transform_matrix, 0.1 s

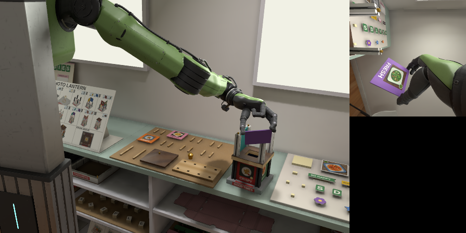R 182 -673 283, -82 -20 -53, 10 -97 21, 79, tips 15 -3 125, 24 95 125, 6 88 125, -10 42 59. Base. Camera -817 -633 685, 91 22 -35, 24 -97 1
matrix: 0.561 0.098 -0.822 0.182 -0.123 -0.972 -0.200 -0.673 -0.819 0.213 -0.533 0.283; gripper: 0.079; thumb: 0.015 -0.003 0.125; index: 0.024 0.095 0.125; middle: 0.006 0.088 0.125; ring: -0.010 0.042 0.059
base: 0.000 0.000 0.000

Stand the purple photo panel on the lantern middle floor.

matrix: 0.569 -0.148 -0.809 0.178 -0.208 -0.978 0.033 -0.674 -0.796 0.150 -0.587 0.259; gripper: 0.064; thumb: 0.016 0.004 0.126; index: 0.023 0.089 0.125; middle: 0.006 0.087 0.125
